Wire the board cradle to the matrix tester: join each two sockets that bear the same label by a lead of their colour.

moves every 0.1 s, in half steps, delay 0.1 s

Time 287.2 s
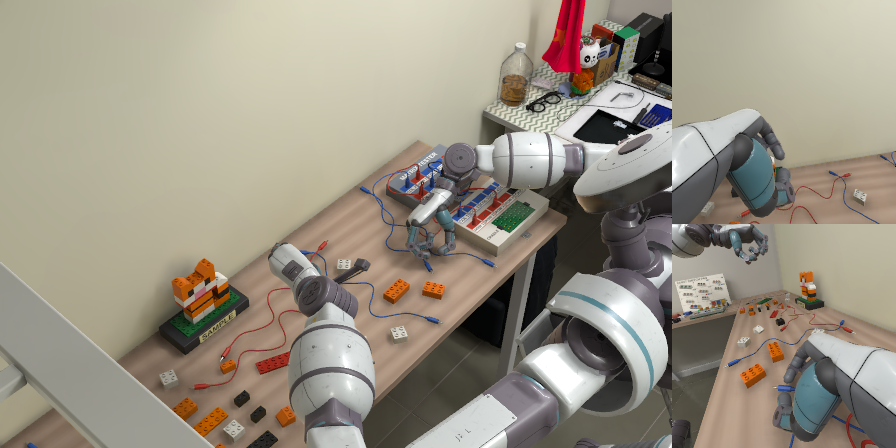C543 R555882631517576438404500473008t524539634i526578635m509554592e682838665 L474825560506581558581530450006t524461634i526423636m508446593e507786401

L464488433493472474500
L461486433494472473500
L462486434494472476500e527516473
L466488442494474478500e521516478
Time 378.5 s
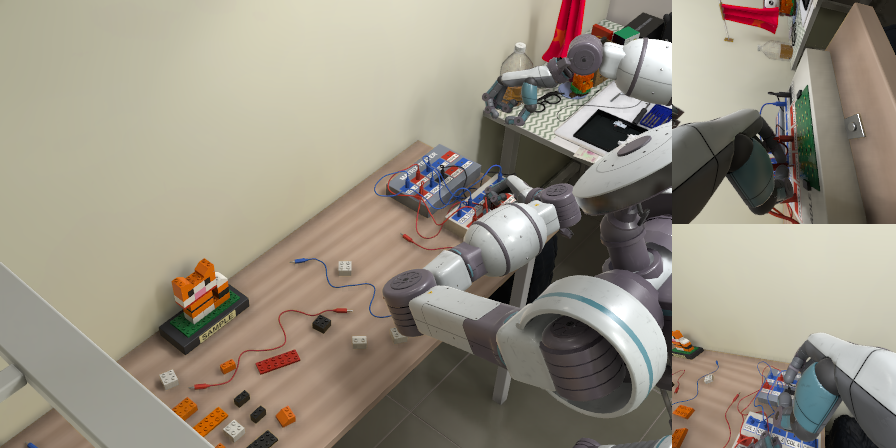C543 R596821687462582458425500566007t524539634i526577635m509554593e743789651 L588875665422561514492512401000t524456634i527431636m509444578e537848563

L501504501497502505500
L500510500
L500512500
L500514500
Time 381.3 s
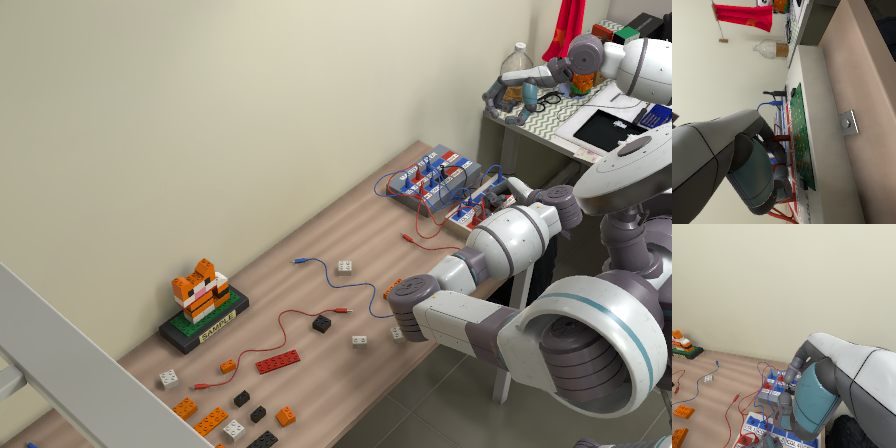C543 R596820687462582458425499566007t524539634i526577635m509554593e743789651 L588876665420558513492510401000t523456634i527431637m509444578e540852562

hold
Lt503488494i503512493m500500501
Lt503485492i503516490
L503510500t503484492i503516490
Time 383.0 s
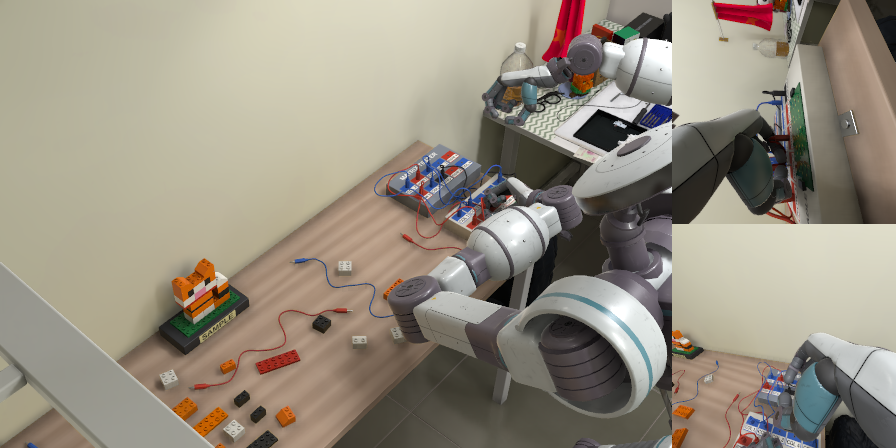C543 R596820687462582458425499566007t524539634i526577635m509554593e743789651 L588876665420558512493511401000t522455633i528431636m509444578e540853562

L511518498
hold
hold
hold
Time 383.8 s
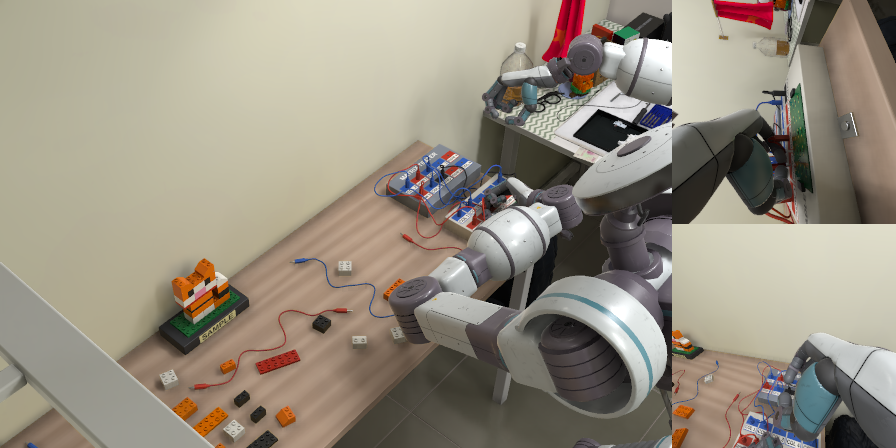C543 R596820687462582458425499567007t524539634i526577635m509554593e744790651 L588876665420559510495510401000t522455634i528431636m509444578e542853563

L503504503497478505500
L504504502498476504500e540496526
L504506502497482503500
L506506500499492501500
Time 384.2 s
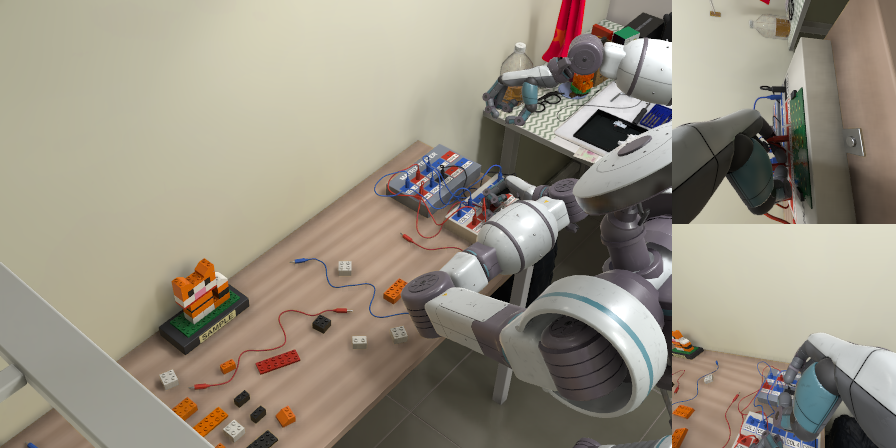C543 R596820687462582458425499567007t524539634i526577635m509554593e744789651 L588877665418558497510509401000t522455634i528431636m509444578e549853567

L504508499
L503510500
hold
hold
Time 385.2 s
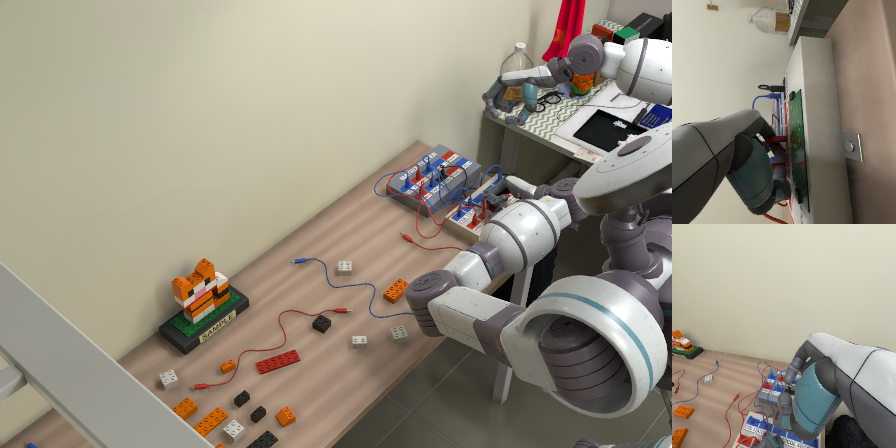C543 R596820687462582458425499566007t524539634i526577635m509554593e743789651 L588877665418557496511509401000t522455634i528431637m509444578e549853567

Lt503498498i500501497m500502509
Lt503504500i499493499m499499510
Lt502505500i499492499m500501509
Lt501505500i499493500m500500506
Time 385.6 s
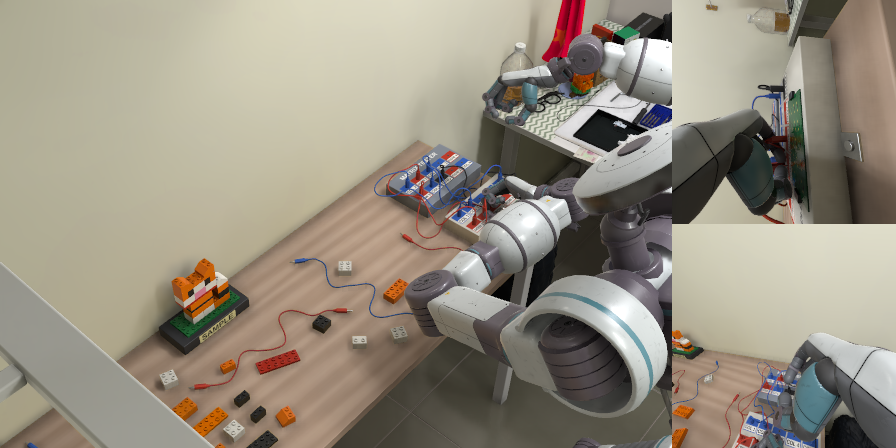C543 R596820687462582458425499567007t524539634i526577635m509554593e744789651 L588877665418557496511509401001t524457633i527427635m508445588e549853567

Lt500502500i499498500
hold
Li500501500m500500501
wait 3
L500498500
L499488499
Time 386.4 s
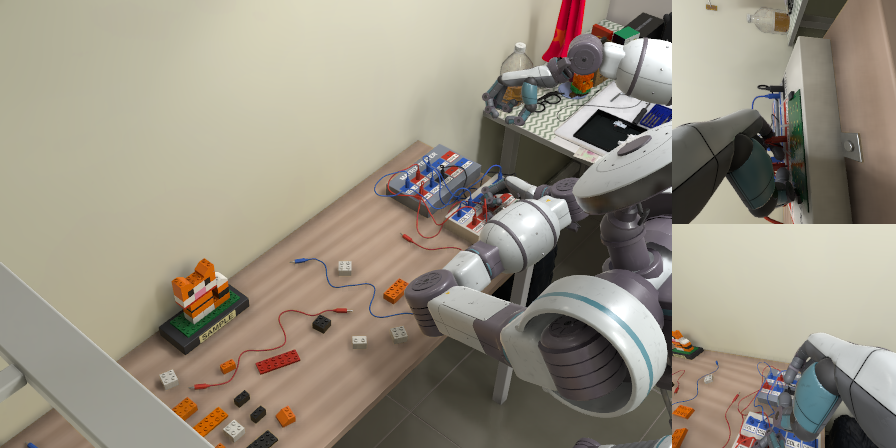C543 R596820687462582458425499566007t524539634i526577635m509554593e743789651 L588877665418557496511509401005t524460633i526424635m509446593e549853567

L499478499
L497472497
L497470497t500499500i500501500
L497474497t500495500i501505500
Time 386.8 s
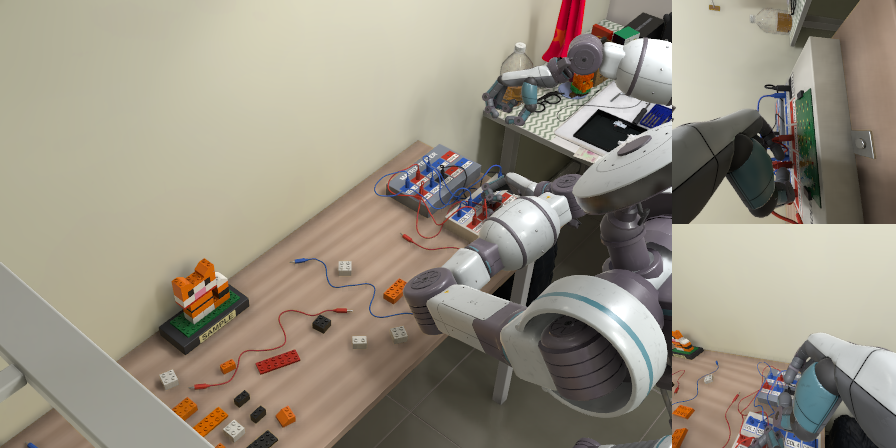C543 R596820687462582458425499566007t524539634i526577635m509554593e743789651 L588873665418558496511509401005t524460633i526424635m509446593e548851568

L499482499
L499490499t500496500i500505500
Lt500497500i500505500
Lt500497500i500505500
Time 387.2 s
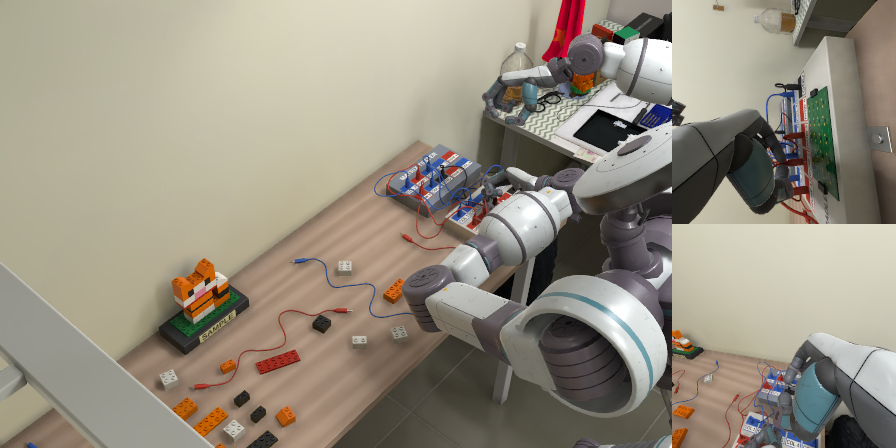C543 R596820687462582458425499566007t524539634i526577635m509554593e743789651 L588869664418558496511509401000t524455633i527429635m509446593e548851568

Lt500497500i501505500
Lt500496500i501505500
L500502500t500496500i500499500
L500506500t500500499i500501499
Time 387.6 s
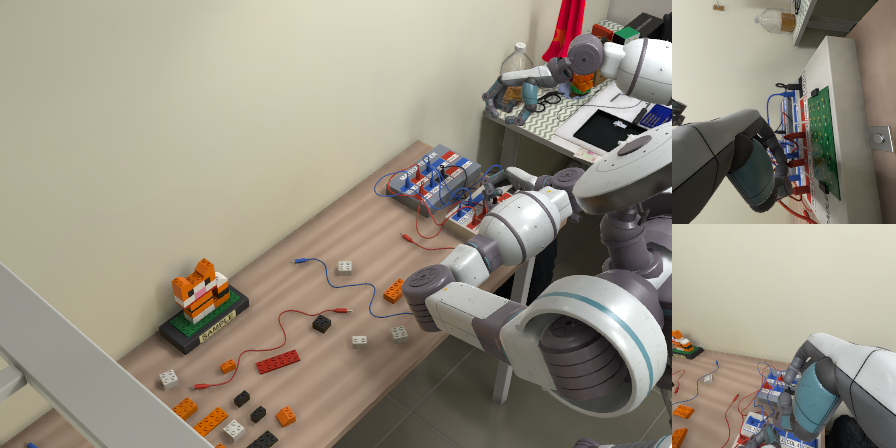C543 R596820687462582458425499566007t524539634i526577635m509554593e743789651 L588869664418557496511509401000t524453634i528434636m509446593e548851568

L499510499t501494496i501507496m500500498
L497514500i501508496m500500496
L497516500e499500499
L499522499t502493497i502509496m500500496e497502497
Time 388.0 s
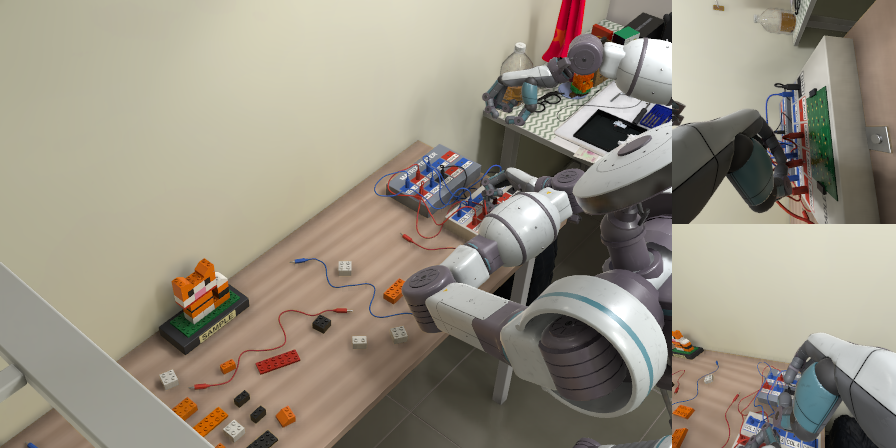C543 R596820687462582458425499566007t524539634i526577635m509554593e743789651 L588870664418558496511510401000t523452633i527433636m509446590e548851568

L497526497t502492497m500500496
L495526497t502492496i502510495m500500496
L493530495
L492534497t503491495i502511495m500500498
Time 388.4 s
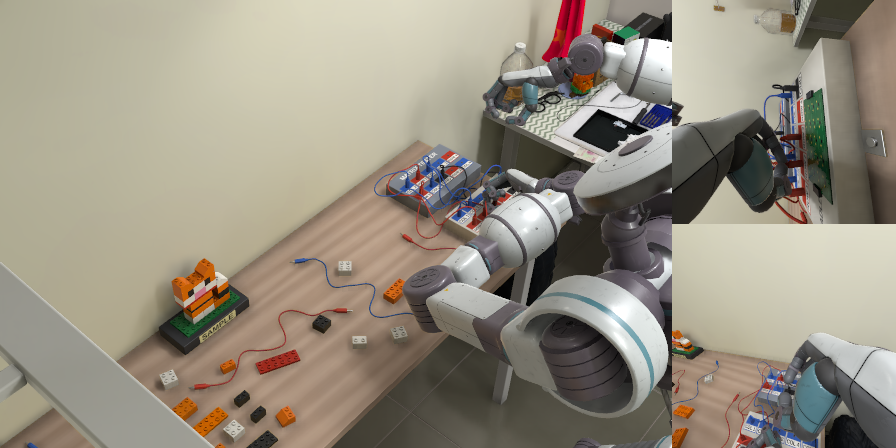C543 R597820687462582458425499566007t524539634i526577635m509554593e743789651 L588871664418558497511510401000t523452633i528432635m509446585e548851568

L492536497
Lt502490495i502513495m500500498
hold
L492536497
Lt503489494i503515494m500499499
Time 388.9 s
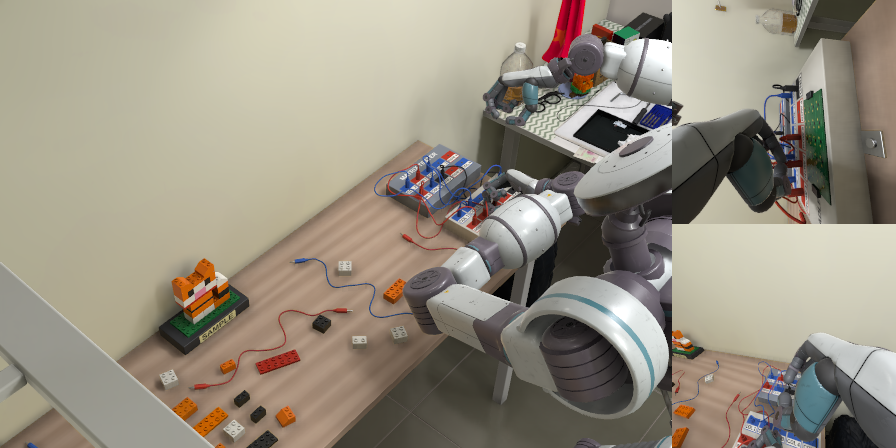C543 R597820686462582458425499566007t524539634i526577635m509554593e743789651 L588871664419558497511511401000t523451633i527432635m509445582e548852568

L492534497
L496518498t503488494m500499498
L500502500i503515493m500500499
L500500500t502493496i502510495m500501502
Lt501502499i500498498m500500507
Lt501508501i499491499m500500507
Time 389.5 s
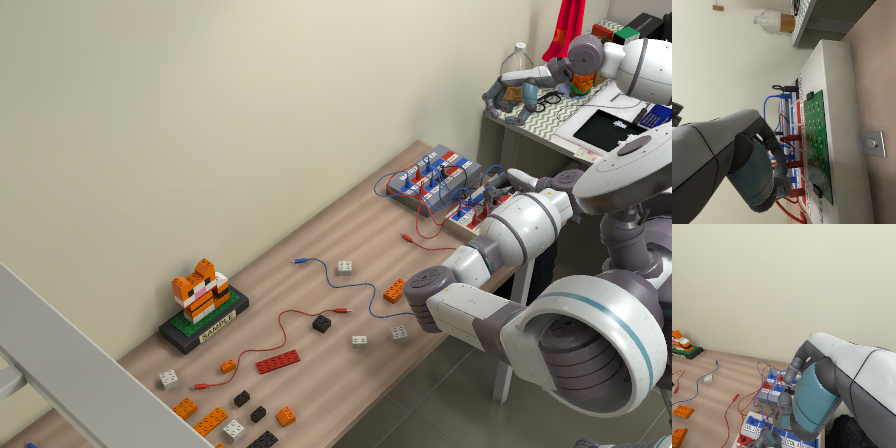C543 R596821687462582457425500566007t524539634i526577635m509554593e743789651 L588871665419558496511509401000t523452633i527433636m509445583e548851568

Lt501510501i499489500m500500503
Lt500507500i499492501m500500503
Lm500501505
hold
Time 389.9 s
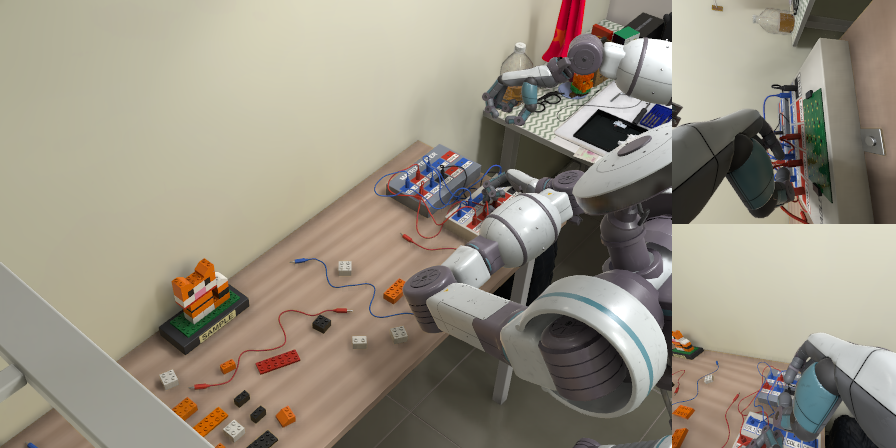C543 R596820687462582458425499566007t524539634i526577635m509554593e743789651 L588871664418557496511509401007t524461633i526422635m509445589e548851568

Li500501500
hold
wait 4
L506498500
L511494501
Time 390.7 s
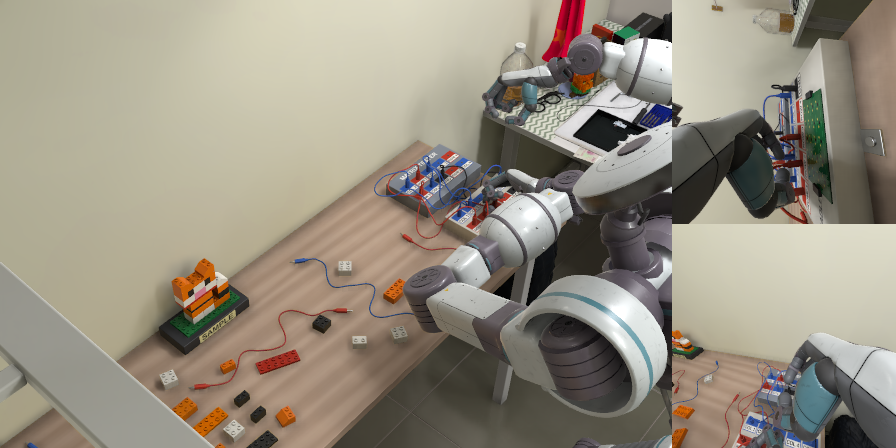C543 R596820687462582458425499566007t524539634i526577635m509554593e743789651 L588871664418557496511509401006t524461633i526423635m509446593e549851568

L520486501
L528478502
L534468502e520482522
L531460499
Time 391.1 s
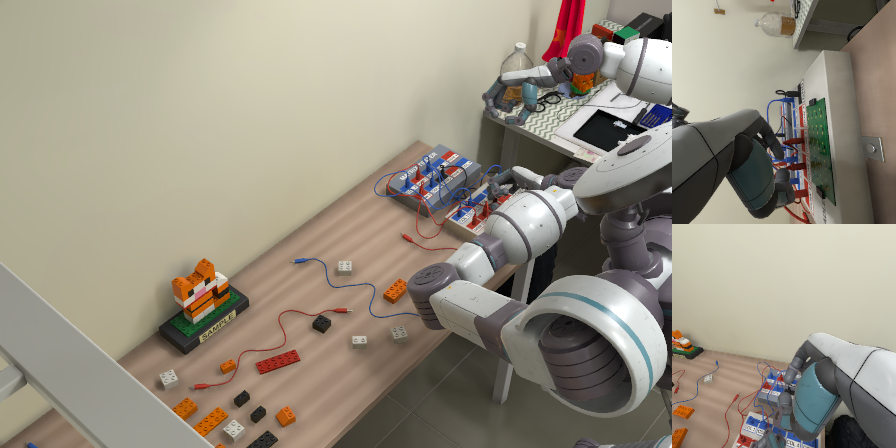C543 R596820687462582458425499566007t524539634i526577635m509554593e743789651 L593867665418558496511509401006t524461633i526423635m509446593e552849571

L518448490502506496500
L500440476502514493500
L470438457505520490500e422478470
L451442445505524488500e395478452
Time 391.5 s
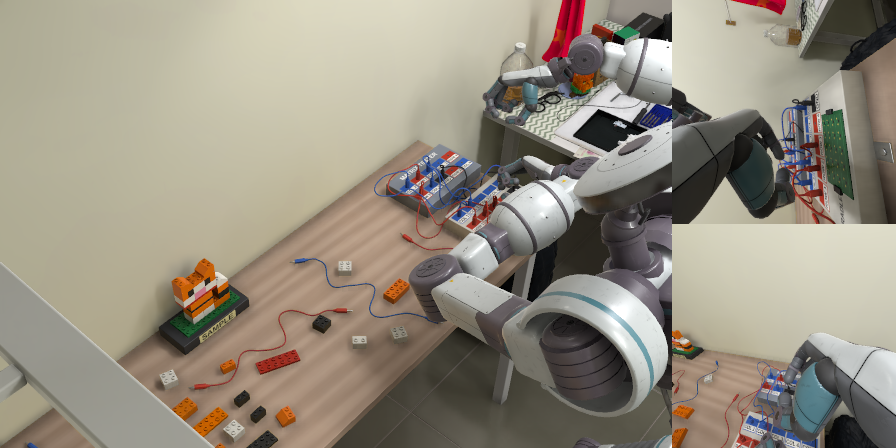C543 R596821687461582457425499566007t524539634i526577635m509554593e744789651 L596856662420560502505510401006t524461633i526423635m509446593e545846570

L435448440504526486500e389490433
L431458435501524486500e398502419
L427462434501520486500e403502413
L423466429499518487500
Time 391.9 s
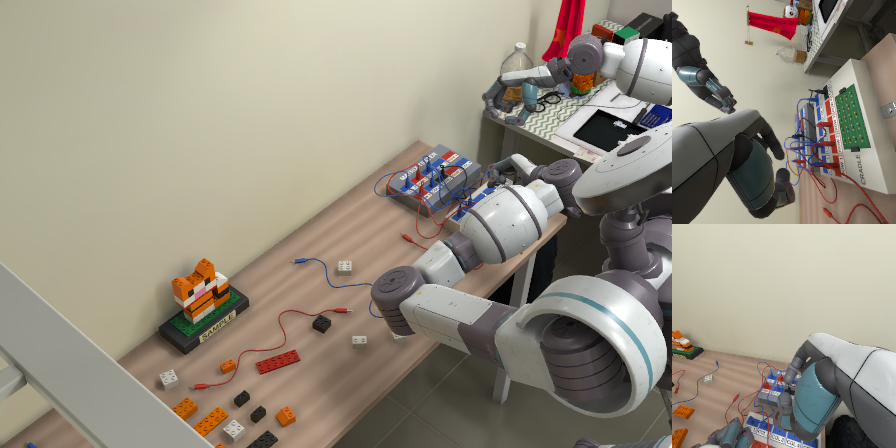C543 R596820687461582458425499567007t524539634i526577635m509554593e744789651 L583846649428568518488513402006t524461633i526423635m509446593e524844554

L419470428498516489500
L417470429496512490500e422498401
L419476428495508488500e430492401
L419478428494506487500e437492400
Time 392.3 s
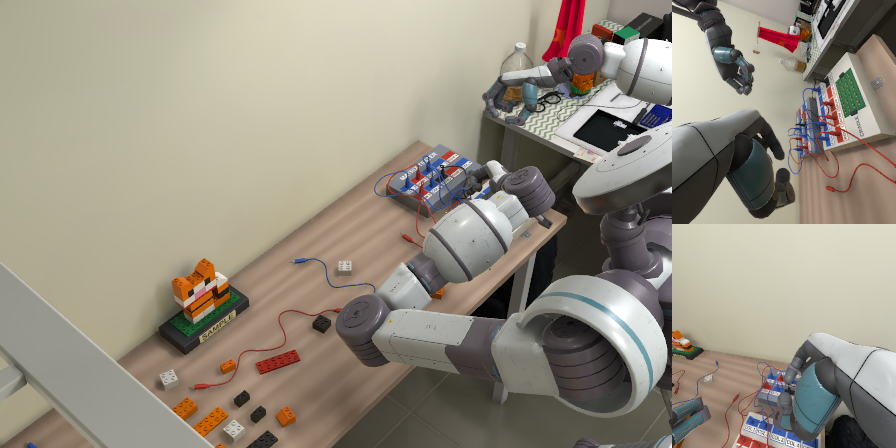C543 R596820687461582458425499567007t524539634i526577635m509554593e744789651 L567840635437573525478513403006t524461633i526423635m509446593e507844533

L420480429492504488500e443494401
L419480430492500488500e450490402
L421482433494496487500e458488406
L424484434492494485500
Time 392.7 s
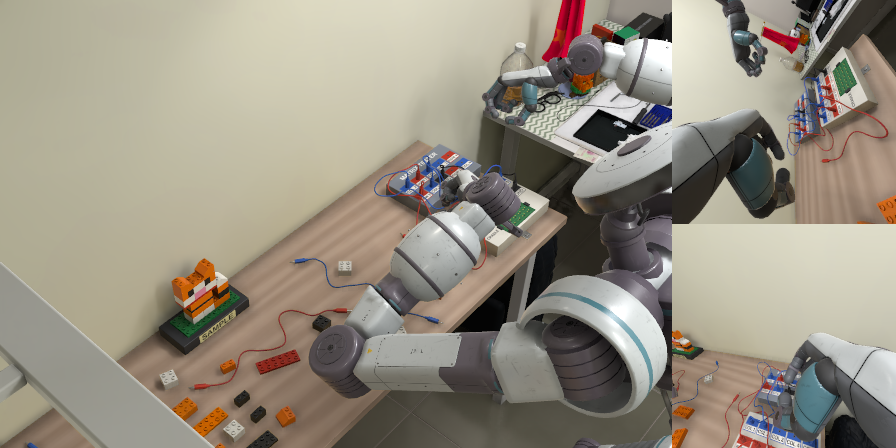C543 R596820687461582458425499567007t524539634i526577635m509554593e744789651 L551836620444580523476511403006t524461633i526423635m509446593e496843512

L424484434494492484500
L420484432492490483500
L419484430493488480500
L419484430494486478500
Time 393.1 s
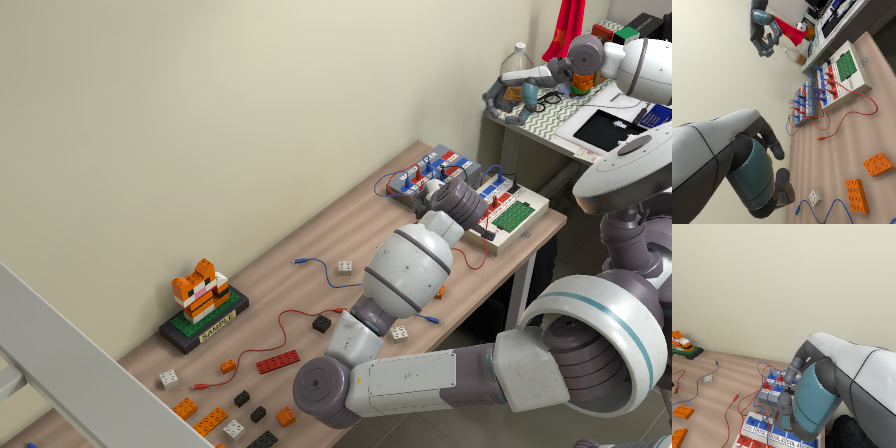C543 R596821687461582457425499567007t524539634i526577635m509554593e744789651 L535833605454587516483509402006t524461633i526423635m509446593e491840492

L421486433496484477500e486482400
L424488436497482476500e488480403
L423488435499480474500
L421488433499478472500
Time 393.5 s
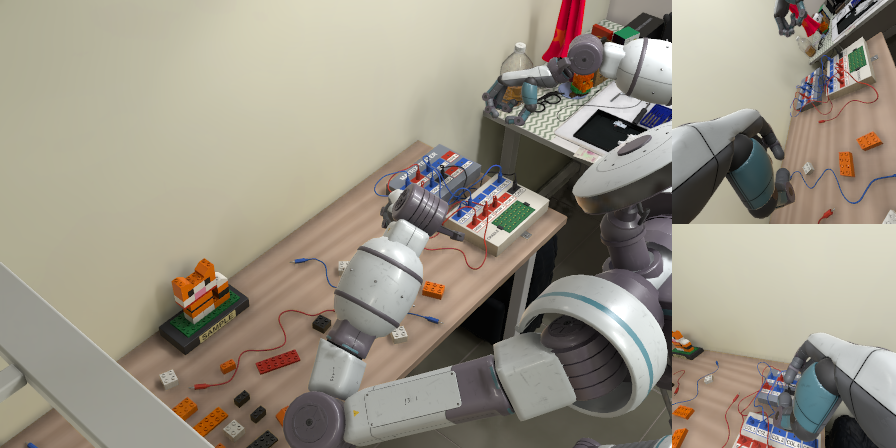C543 R596821687461582458425499567007t524539634i526577635m509554593e744790651 L519830591468594509496509400006t524461633i526423635m509446593e488837470

L421486433500476470500
L424490434503474470500
L427490437504474472500
L430492440504476472500
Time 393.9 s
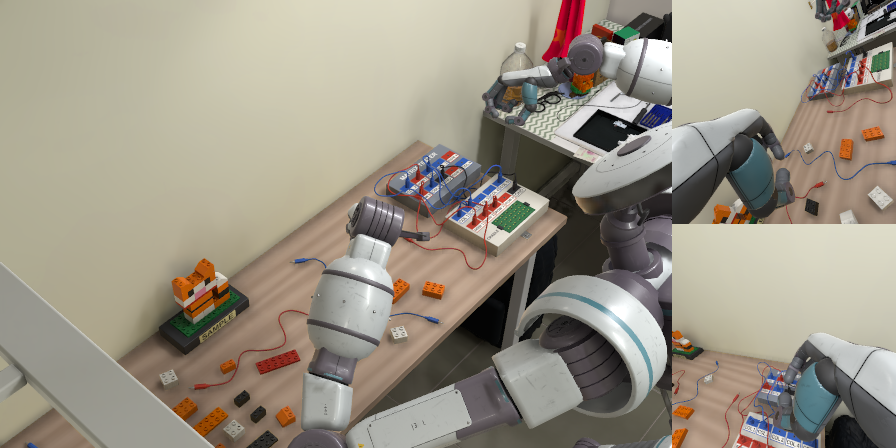C543 R596820687461582458425499567007t524539634i526577635m509554593e744790651 L504828577488599507516509402006t524461633i526423635m509446593e491834450

L432492443506476471500
L436492444506476471500
L438492446506476473500
L442494447507476475500
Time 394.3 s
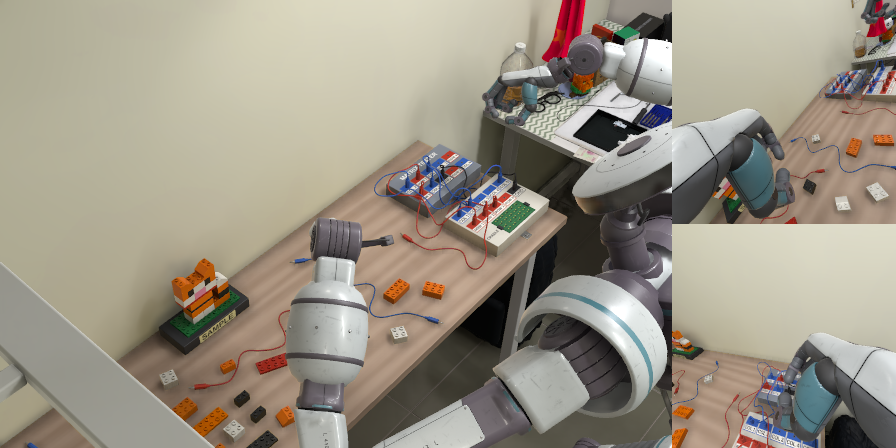C543 R596820687461582458425499567007t524539634i526577635m509554593e744790651 L491826565508599511534508406006t524461633i526423635m509446593e495830433

L442494447510476475500
L439492444511474474500
L439492444511474474500
L441492446513474475500
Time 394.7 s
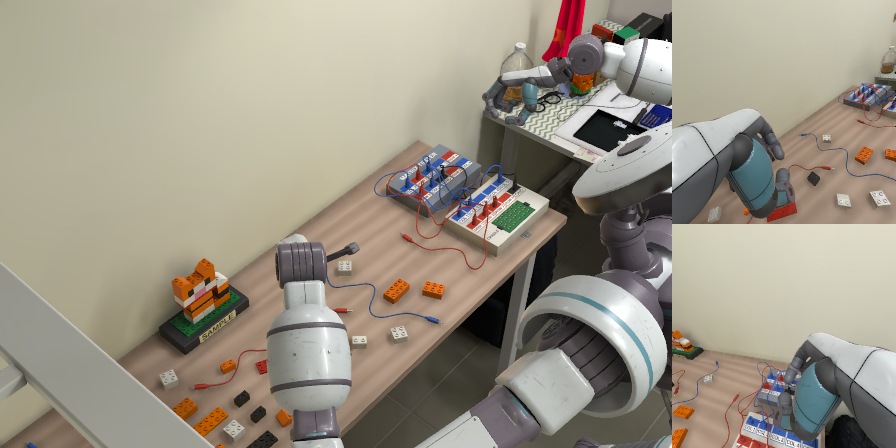C543 R596820687461582457425499567007t524539634i526577635m509554593e744790651 L479824553523595521552506415006t524461633i526423635m509446593e501826418

L445492447513476475500
L446490449513476478500
L452492452511478479500
L457494458511480482500
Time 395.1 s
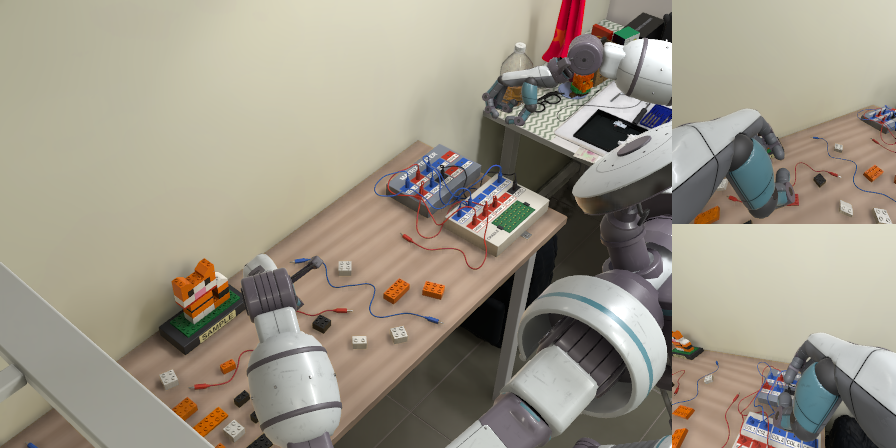C543 R596820687461582458425499567007t524539634i526577635m509554593e744790651 L467822543534587535567503426006t524461633i526423635m509446593e508823407

L468496470508484488500
L480498481503490492500
L492498491502496496500
hold
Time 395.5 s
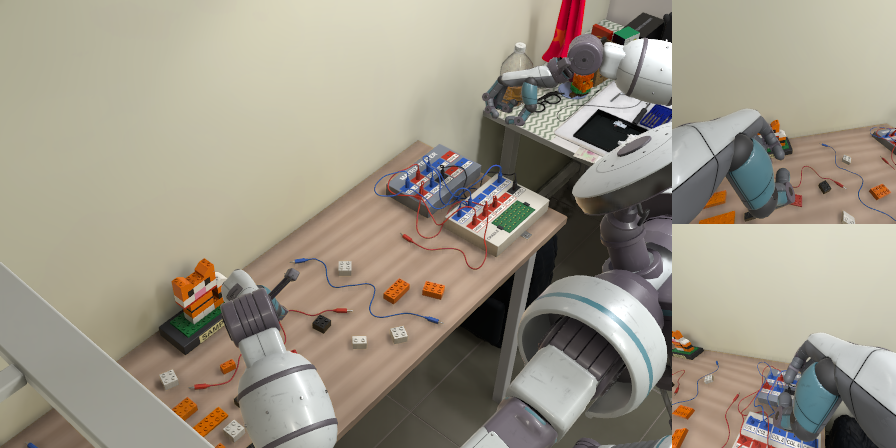C543 R596820687462582458425499567007t524539634i526577635m509554593e743790651 L462821537538582543574500433006t524461633i526423635m509446593e511824405

hold
hold
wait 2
R500504500500502500500
R501506501
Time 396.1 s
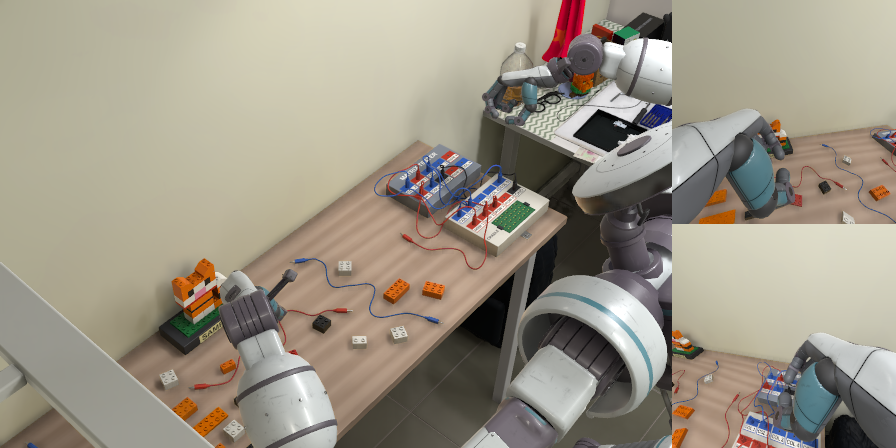C543 R596821687462582458425499567007t524539634i526577635m509554593e744790651 L462821537538582543574500433006t524461633i526423635m509446593e511824405

R501508501501502499500
R504510502504500499500
R504512502504500499500
R504514502504502499500
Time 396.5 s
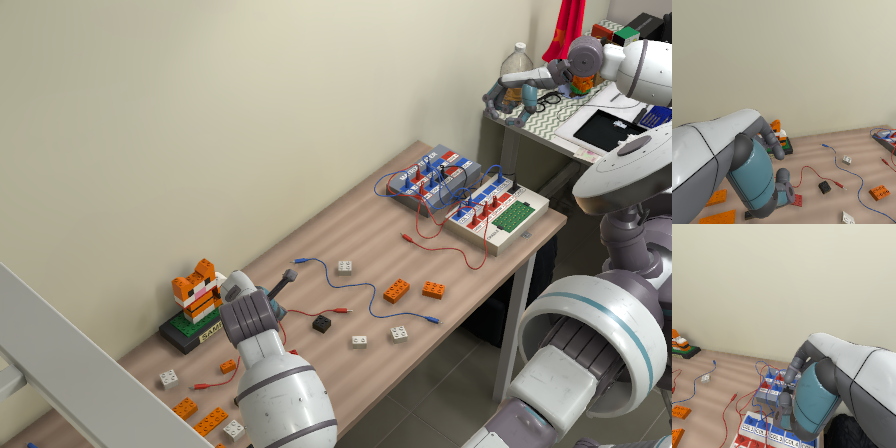C543 R597823688462583459426499567007t524539634i526577635m509554593e744791650 L462821537538582543574500433006t524461633i526423635m509446593e511824405

R501516501504502499500
R503520500504502499500
R504520502506502497500
R504522502506502497500
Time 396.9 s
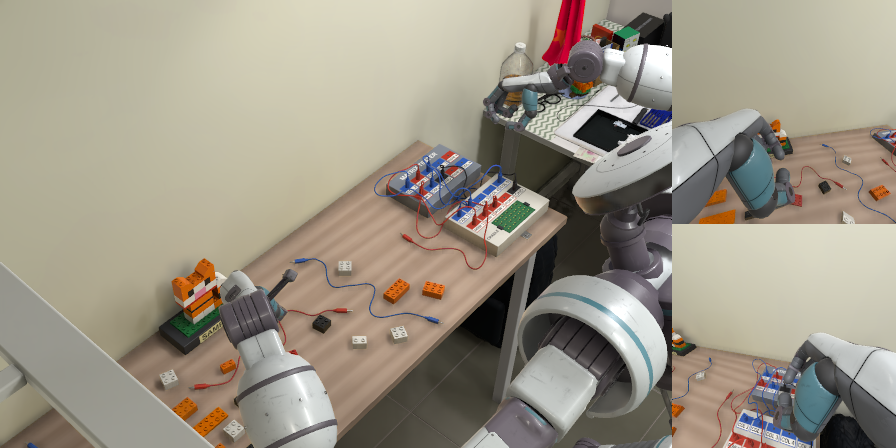C543 R597826688462585462427497568007t524539634i526577635m509554593e745792650 L462821537538582543574500433006t524461633i526423635m509446593e511824405

R503524503507502499500
R503526500509502498500e505516493
R501526499509502498500e503520495
R501526499509502498500
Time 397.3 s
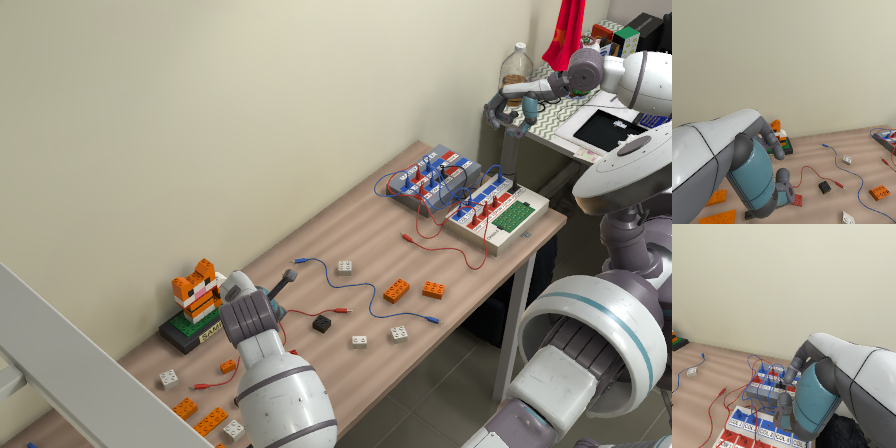C543 R598831688463587468428495569007t524539634i526577635m509554593e746795649 L462821537538582543574500433006t524461633i526423635m509446593e511824405

R501528499510502499500
R500530497510502499500e503520495
R497530494510502499500e502522496
R495530494511500501500e502522496
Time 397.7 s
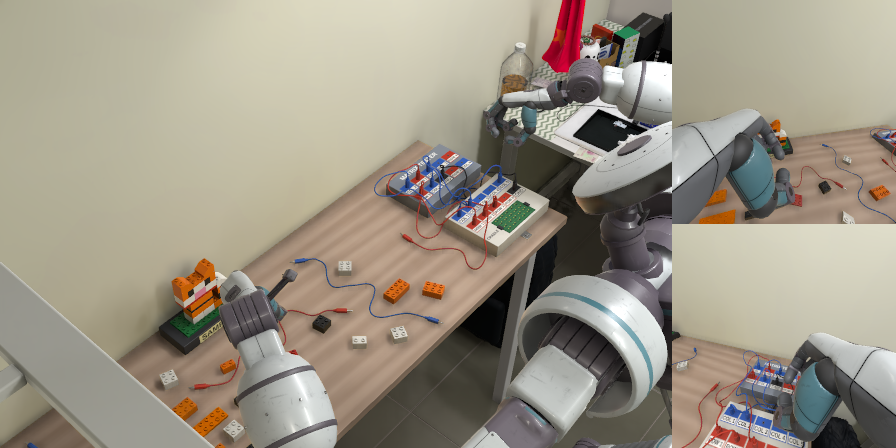C543 R598838688463589474429491570007t524539634i526577635m509554593e747798648 L462821537538582543574500433006t524461633i526423635m509446593e511824405

R493530493511500501500e502522496
R492528491511500501500e502524496
R489526491513500502500e497526497
R486524491514498504500e499530496
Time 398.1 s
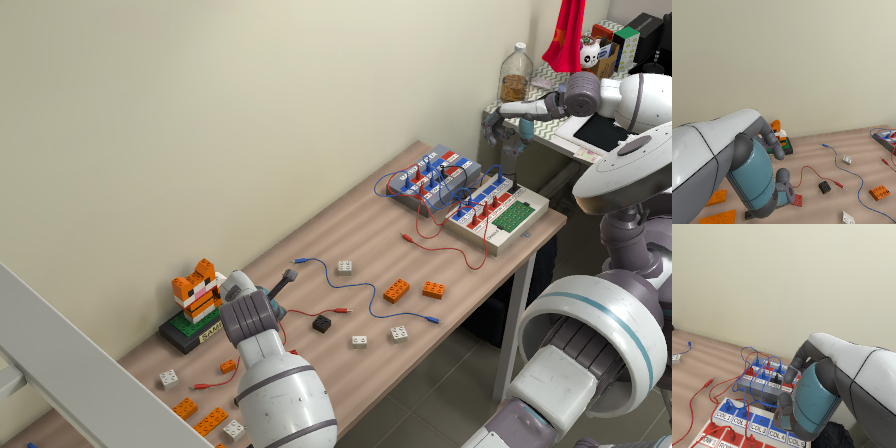C543 R597844687463591482429485569007t524539634i526577635m509554593e747803647 L462820537538582543574500433006t524461633i526423635m509446593e511824405

R482518492517496507500e499530496
R479514497518496508500e497532497
R476508500522496510500e493532498
R471500504523494511500e493536498
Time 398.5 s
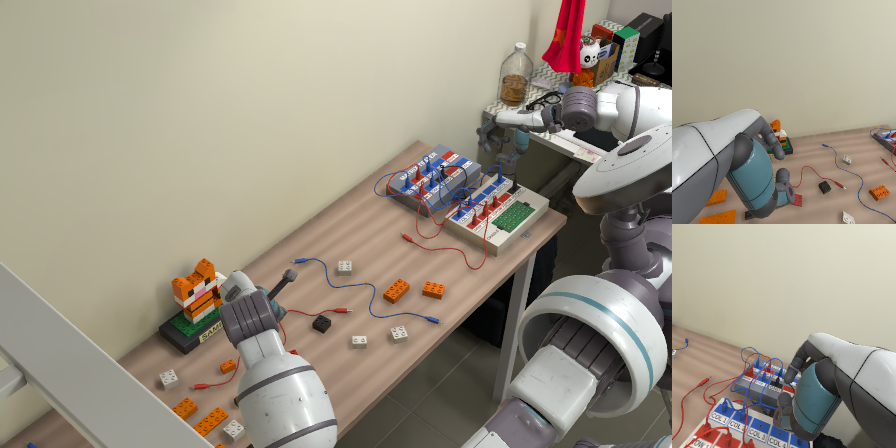C543 R593848686459591492428473564007t524539634i526577635m509554593e746809647 L462821537538582543574500433006t524461633i526423635m509446593e511824405

R467492508526492514500e489538499
R465488512529490514500e484540501
R461482513533490516500e483538502
R458476513536488519500e484540501
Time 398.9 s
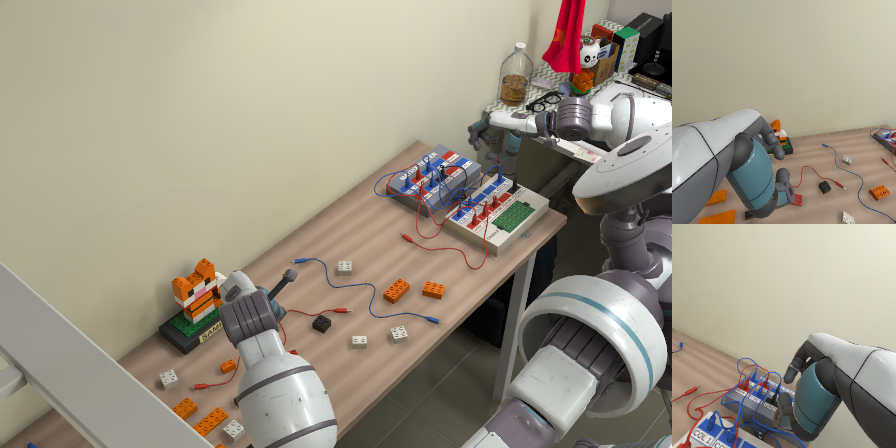C543 R585845689451587507428455552007t524539634i526577635m509554593e743816647 L462820537538582543574500433006t524461633i526423635m509446593e511824405

R457472512536486519500e479540503
R454468509539486519500e477540504
R453466505541484519500e473540506
R451464496543484518500e468540507
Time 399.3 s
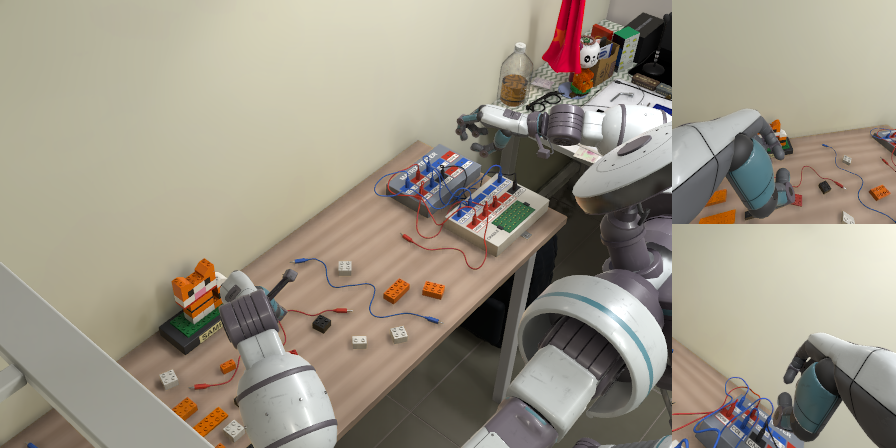C543 R576839692439575525431434530007t524539634i526577635m509554593e738824648 L462821537538582543574500433006t524461633i526423635m509446593e511824405

R448464490543482518500e467540508
R446464482544480517500e461538511
R443466473546478515500e460534512
R442466466546478515500e457530515
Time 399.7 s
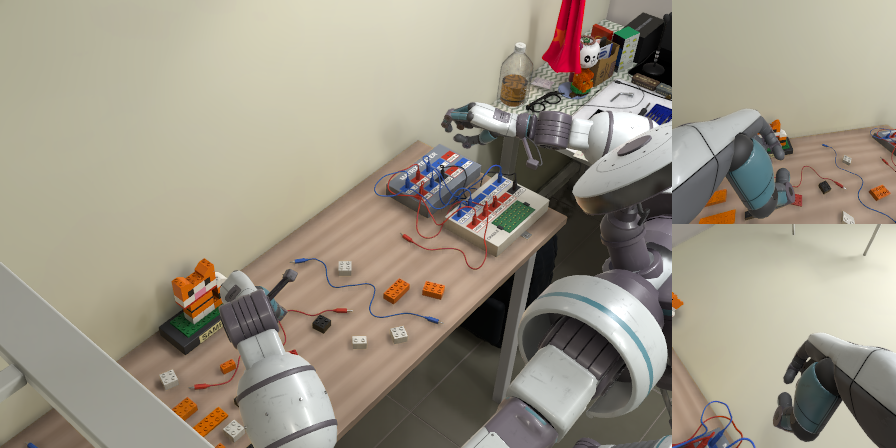C543 R564830690427557537437422497007t524539634i526577635m509554593e730831651 L462821537538582543574500433006t524461633i526423635m509446593e511824405

R443468457546476515500
R442472447547476514500
R442472442549474513500
R441478435550472511500e445518520
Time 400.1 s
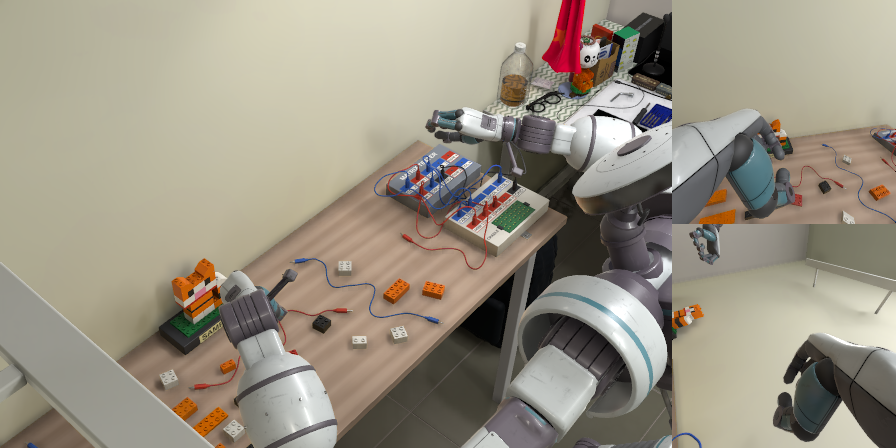C543 R551823680416536540449424460007t524539634i526577635m509554593e720836655 L462821538538582543574500433006t524461633i526423635m509446593e510824405

R443482430550472511500e442516520
R443492425551472508500e441512521
R445492421552470507500e438504524
R449498417552468507500e438498524
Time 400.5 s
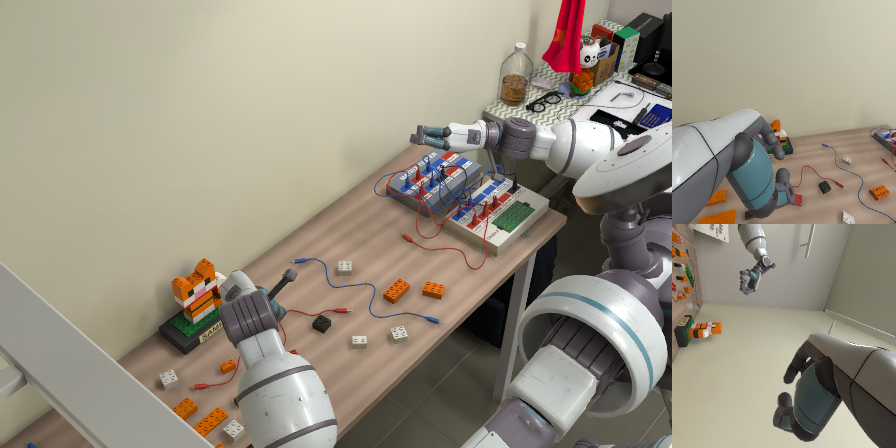C543 R538819664407516532465443425007t524539634i526577635m509554593e707839659 L462821538538582543574500433006t524461633i526423635m509446593e510824405

R452504414552468507500e436492525
R455510411552468504500e436490525
R458514411551468503500
R464518412550466501500
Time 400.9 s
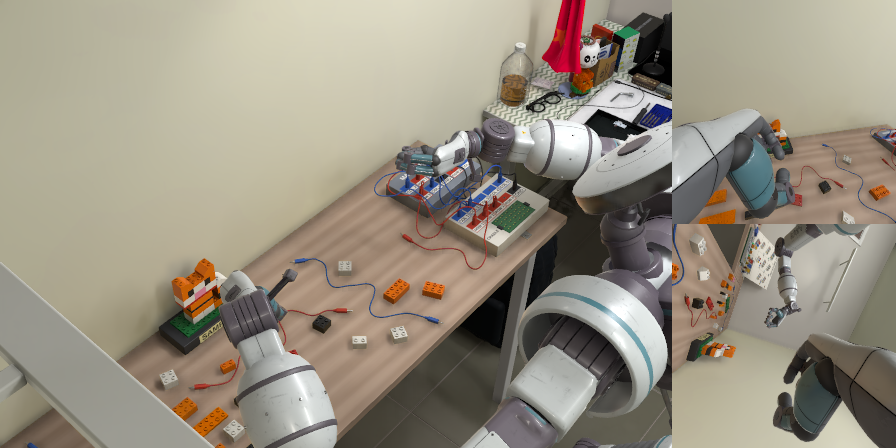C543 R528820645401502513487476404007t524539634i526577635m509554593e694838663 L462821538538582543574500433006t524461633i526423635m509446593e510824405

R468522413548466500500
R472526415547468498500
R478528418547468495500
R483532424546468494500
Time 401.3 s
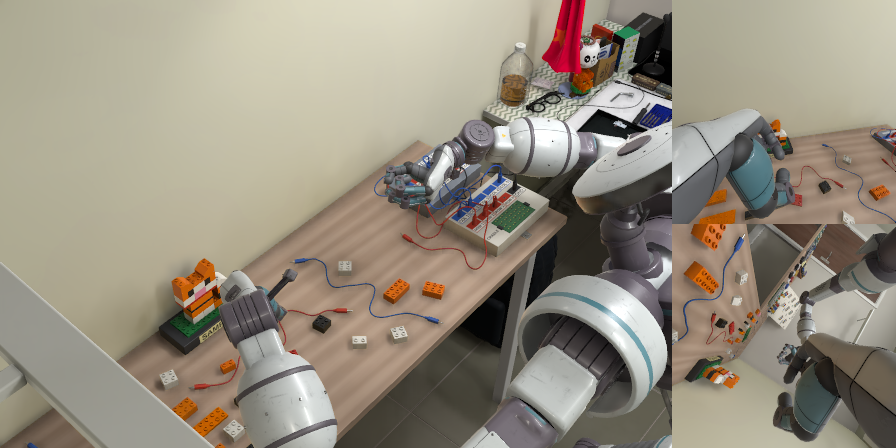C543 R521825626401501490510511401007t524539634i526577635m509554593e681833668 L462821538538582543574500433006t524461633i526423635m509446593e510824405

R487534431546470494500
R489536440547470493500
R493536450547472493500e438448518
R494538460547474493500e442444517
